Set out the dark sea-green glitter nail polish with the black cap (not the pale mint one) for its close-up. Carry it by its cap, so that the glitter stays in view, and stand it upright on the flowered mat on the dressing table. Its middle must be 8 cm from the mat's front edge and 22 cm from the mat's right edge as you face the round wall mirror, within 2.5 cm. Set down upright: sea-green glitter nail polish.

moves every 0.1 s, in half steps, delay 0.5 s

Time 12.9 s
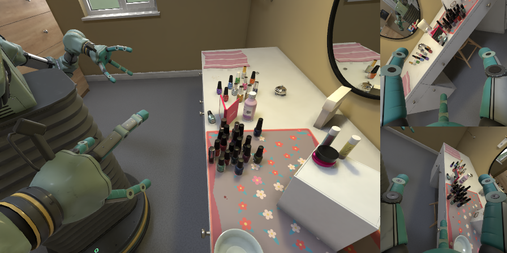C542 R465559308525539588596501472142t500418647i571541647m429541647e459479296 L425574440585544470458521412142t500582647i571459647m429459647e322588482

R497496500 L497498500
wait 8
R499498502498500499500t500501500i499500500m501500500
R510498510494502495500t500509500i492496500m508496500
R523498523487506490500t500512500i490494500m510494500
R542498541477508484500t500511500i491494500m509494500
R559498554469510478500t500508499i491495499m509495499
R575500567460510473500t500506500i491495500m509495500
R584502574454510468500t500505500i491495500m509495500
R590506576447508461500t500506500i490494500m510494500
R590510576444502455500t500507500i490494500m510494500
R587516571439496452500t500508500i490494500m510494500
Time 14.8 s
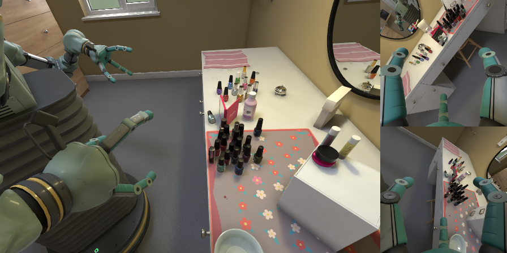C542 R469559311530544584595493470125t500430647i561535647m439535647e461478303 L425574440585544470458521412142t500582647i571459647m429459647e322588482

R583520566437488450500t500508500i490494498m510494498e486584691
R575522557437480447500t500508500i490494494m510494494
R567524551437474447500t500508500i490494490m510494490
R559524542437470447500t500508500i489494488m511494488
R552524534439466449500t500512494i490494492m510494492
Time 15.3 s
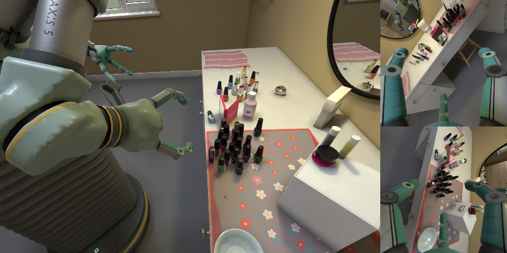C542 R490561327549562562587458474096t500440647i547527647m453527647e467480343 L425574440585544470458521412142t500582647i571459647m429459647e322588482

R546524529439464449500t500512490i491495495m509495495
R540524524439462452500t500512488i492495499m508495499
R535524523439460454500t500511491i489494499m511494499e477598551
R532520520438458456500t500509495i490494500m510494500e479592539
R528520520438458459500t500507498i495497499m505497499e482590529
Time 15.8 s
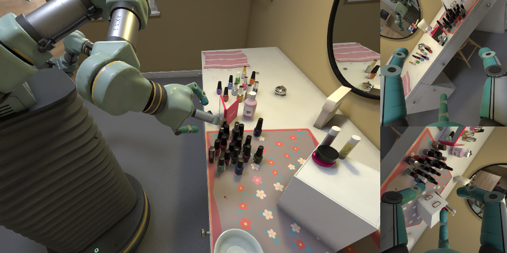C542 R508567340566564539563424517062t500452647i530517637m470517637e463501380 L425574440585544470458521412142t500582647i571459647m429459647e322588482

R525518517438456459500t500505500i497498500m503498500
R522518517440456460500t500504500
R519514518440454460500t500507500
R518512519439454462500t500506500
R515510520437452463500t500506500e485582493
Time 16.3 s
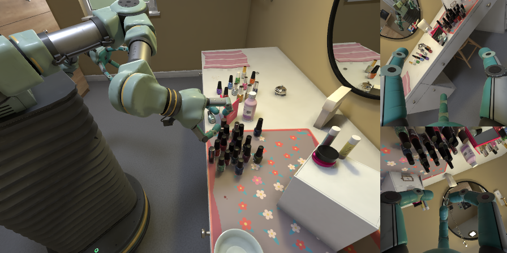C542 R518573346577554533520430568028t500471633i516509633m484509633e459523392 L425574440585544470458521412142t500582647i571459647m429459647e322588482

R514508521439450464500t500505500e487574490
R511504522440450466500t500503498i495497497m505498497e487572487
R509504525440448466500t500502500i499500500m501500500
R506502528441448468500
R504500531441446468500i502501501m498501501
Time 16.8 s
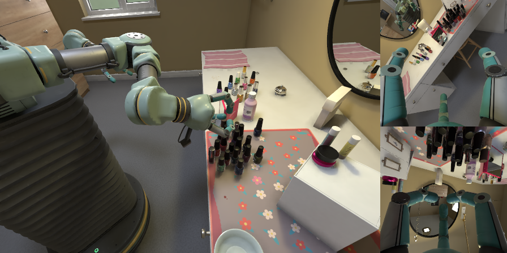C542 R524577351581546537474472593017t500481633i513507633m487507633e455545395 L425574440585544470458521412142t500582647i571459647m429459647e322588482

R501498534441448468500
R500496536440448470500
R497496539440448470500
R495496542438448472500e489546476
R491498544438448472500e486542479
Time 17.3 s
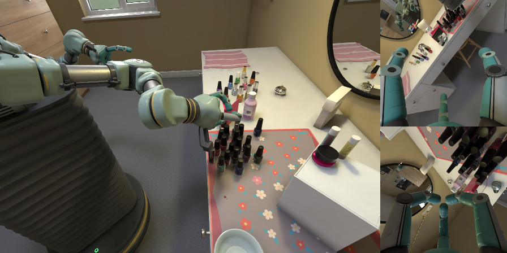C542 R526579357576546547438527574011t500485632i511506632m489507632e452562391 L425574440585543470458521412142t500582647i571459647m429459647e322588482

R490498545438448472500e486538479
R487500546437448473500
R486502547437448473500
R483504548436450475500
R479506549436450475500
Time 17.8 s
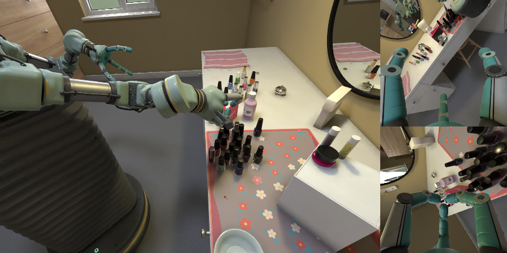C542 R527579366566554552429567520013t500486633i512507633m488507633e449577385 L425574440585544470458521412142t500582647i571459647m429459647e322588482

R477508551436450477500
R475514551435448479500e488522486
R475518551435448482500e489518488
R472522552434448486500e489516491
R469524552433448488500
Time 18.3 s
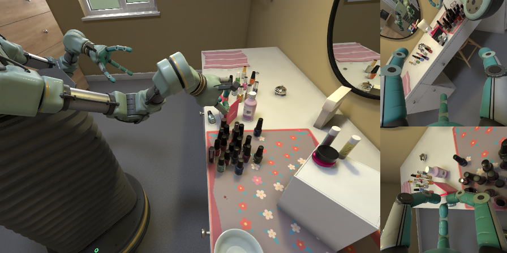C542 R524581377558567546449574456013t500486633i512507633m488507633e446586379 L425574440585543470458521412142t500582647i571459647m429459647e322588482

R467532555433446491500e476506517
R464538555437446493500e463502537
R461544559438446497500e459500539
R461550556442450500500
R463556553453458501500
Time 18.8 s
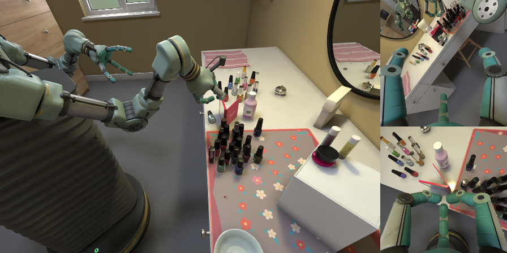C542 R519585389553579530487542410013t500486633i512507633m488507633e443592375 L425574440585544470458521412142t500582647i571459647m429459647e322588482

R466560547465468503500
R473558537478480503500
R481554531489490501500
R491544518
R497534510
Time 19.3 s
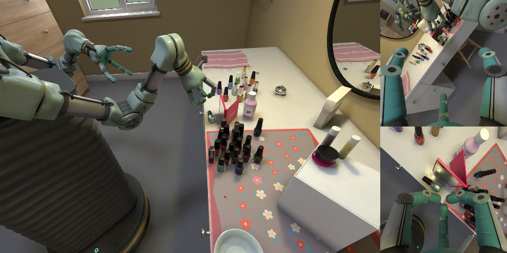C542 R511595402548587508530493405013t500486633i512507633m488507633e435593380 L425574440585543470458521412142t500582647i571459647m429459647e322588482

R502518501
hold
R501498498
hold
hold
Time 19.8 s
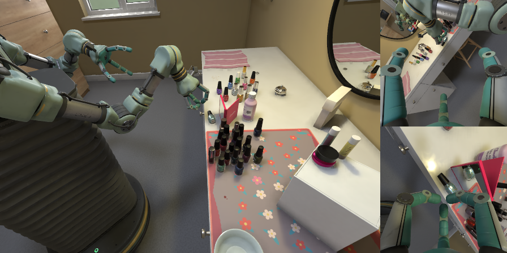C542 R505609410546589500544476413013t500486633i512507633m488507633e430597380 L425574440585543470458521412142t500582647i571459647m429459647e322588482

hold
hold
R498494496
R499492494
hold
R498496496
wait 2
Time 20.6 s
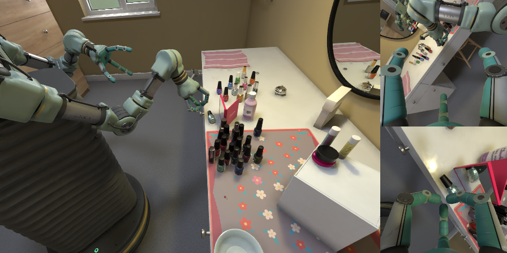C542 R506611411546589500544477413013t500486633i512507633m488507633e430598379 L425574440585543470458521412142t500582647i571459647m429459647e322588482

hold
Ri498499504
Ri514508507
Ri515509507
Ri516509506
Ri510506505
Ri507504504
Ri506503504
